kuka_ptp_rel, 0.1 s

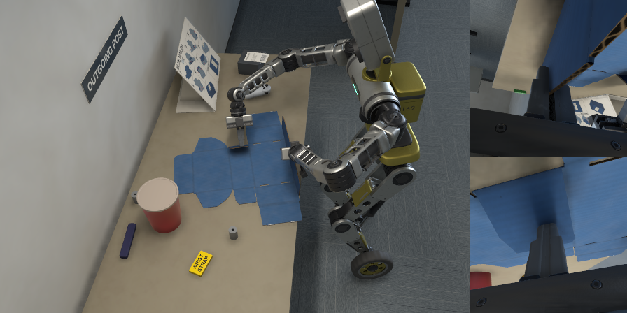R joints 69 28 -78 63 -74 65 -65, 553 -72 50, 0 60 -80, -100 0 0, 0. L joints 98 45 -126 120 -75 17 -36, 355 35 77, 4 -72 -70, 100 1 4, 3. Torso joints 374. Base. Camera 572 1340 1501, 1 -68 -73, -99 8 -8

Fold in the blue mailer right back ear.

R: PTP_REL {A1 -0.72, A2 -0.95, A3 -0.17, A4 -1.18, A5 -0.21, A6 -0.70, A7 -0.65}
L: GRIP(0.0)
